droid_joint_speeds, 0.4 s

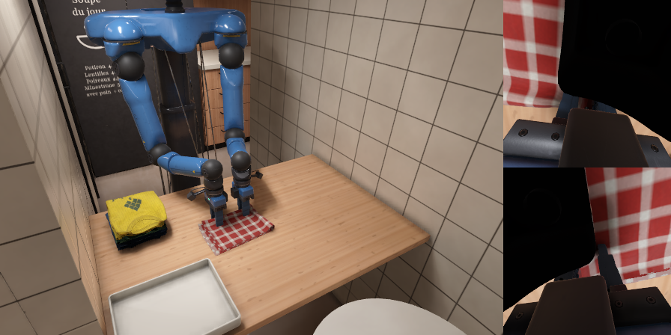R joints -22 12 94 -2 -102 -70, 489 -53 14, 8 0 -100, 100 4 8, 31. L joints -21 10 97 -2 -101 -68, 485 66 14, 10 0 -99, -99 -3 -10, 24. Torso joints 667. Base. Camera 1380 -391 829, -75 41 -52, 47 88 1

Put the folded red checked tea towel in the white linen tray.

[-0.01, -0.03, 0.03, -0.06, 0.13, 0.01, 0.68, -0.01, -0.01, 0.01, -0.05, 0.12, 0.00, 0.77, 0.000, 0.000, 0.000, 0.000]
